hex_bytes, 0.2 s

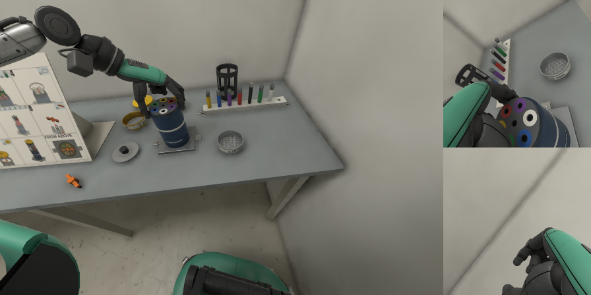R 175 -300 261, 13 82 56, 19 -58 80, 17, tips 15 24 124, 15 70 126, 6 43 74, -10 40 66, -22 39 60. L -174 254 345, 0 100 0, -89 0 -46, 80, tips 14 0 124, 24 -96 126, 5 -95 126, -10 -43 56, -22 -42 51. Base. Head 13 38. Camera 386, -4 78 62, 100 5 0

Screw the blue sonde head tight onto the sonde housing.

800800800800800800D0F8008008008008008008008008008008008008008008007FD7FD7FF80A7F88F8518800800800800800800800800800800800800800800800800800800800800
